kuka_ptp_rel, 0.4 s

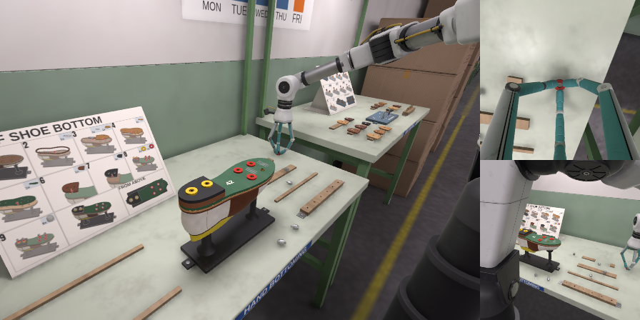R joints 67 60 -96 58 -86 62 -58, 539 -507 14, 0 0 -100, -57 -82 0, 11, tips 0 -11 199, 10 6 198, -11 6 198. Torso joints 456. Base. Camera 242 495 482, 39 -80 -45, -89 -46 5

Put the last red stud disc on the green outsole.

PTP_REL {A1 0.71, A2 0.59, A3 0.16, A4 0.91, A5 -0.34, A6 0.80, A7 0.39}
GRIP(0.0)
